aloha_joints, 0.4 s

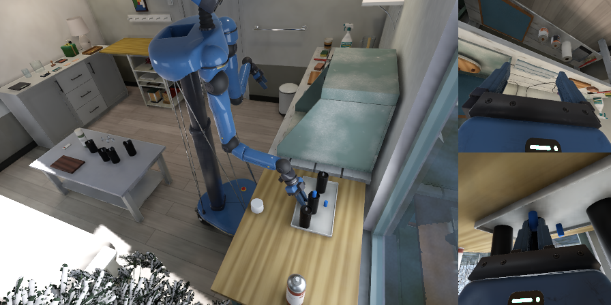R joints 30 -2 96 -3 -60 5, 483 -458 904, 47 -31 -83, 56 83 0, 17. L joints 76 1 120 35 -108 -61, 288 541 1050, 57 0 -82, 0 100 0, 94. Torso joints 801. Base. Camera 318 -1286 1993, -16 73 -66, 99 11 -12
[1.325, 0.020, 2.089, 0.616, -1.882, -1.063, 1.00, 0.523, -0.030, 1.677, -0.046, -1.053, 0.081, 0.18, 0.801, 0.000, 0.000, 0.000]

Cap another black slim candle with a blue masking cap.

[1.325, 0.020, 2.090, 0.616, -1.882, -1.062, 1.00, 0.554, -0.038, 1.877, -0.114, -1.258, 0.192, 0.09, 0.801, 0.000, 0.000, 0.000]
